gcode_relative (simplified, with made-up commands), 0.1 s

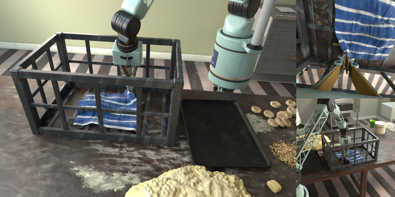R 658 511 93, -1 -24 -97, 100 -2 0, 1. Camera 538 1450 691, 2 -81 -58, -100 -5 3

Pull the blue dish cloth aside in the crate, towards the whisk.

G91 G1 X19.7 Y9.6 Z9.4 A2.0 B0.0 C0.0 S0.0
